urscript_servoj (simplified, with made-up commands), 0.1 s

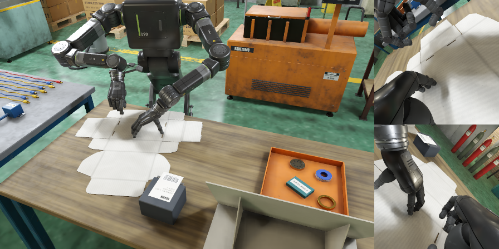R joints 67 36 -84 114 29 -76 73, 470 -71 96, 7 1 -100, 98 17 7, 32, tips 15 15 108, 16 79 109, 6 44 74, -10 40 66, -22 39 59. L joints 69 27 -89 72 103 -45 -51, 514 44 14, 2 -3 -100, -14 99 -3, 96, tips 16 14 122, 21 -106 124, 4 -109 125, -13 -107 122, -28 -104 102. Torso joints 305. Base. Camera 1490 363 778, -80 -11 -59, -11 99 -4
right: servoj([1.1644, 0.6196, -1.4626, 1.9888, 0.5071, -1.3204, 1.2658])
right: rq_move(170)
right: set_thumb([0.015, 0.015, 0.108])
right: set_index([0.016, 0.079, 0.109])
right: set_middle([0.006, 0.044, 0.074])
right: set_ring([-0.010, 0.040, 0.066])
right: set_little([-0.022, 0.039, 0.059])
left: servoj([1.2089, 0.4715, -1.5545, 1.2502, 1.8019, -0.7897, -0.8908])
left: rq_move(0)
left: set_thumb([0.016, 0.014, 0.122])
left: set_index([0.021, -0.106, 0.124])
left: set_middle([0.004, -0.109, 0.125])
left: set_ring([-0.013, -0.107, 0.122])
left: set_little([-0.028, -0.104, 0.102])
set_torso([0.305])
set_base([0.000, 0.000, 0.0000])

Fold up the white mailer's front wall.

right: servoj([1.1485, 0.6428, -1.5071, 2.0971, 0.4805, -1.2976, 1.2403])
right: set_index([0.016, 0.080, 0.109])
right: set_middle([0.006, 0.044, 0.075])
right: set_ring([-0.010, 0.041, 0.066])
right: set_little([-0.021, 0.039, 0.059])
left: servoj([1.1905, 0.4574, -1.5669, 1.2236, 1.8019, -0.8005, -0.9091])
left: rq_move(13)
left: set_thumb([0.017, 0.002, 0.125])
left: set_middle([0.007, -0.098, 0.128])
set_torso([0.304])
set_base([0.000, 0.000, 0.0003])
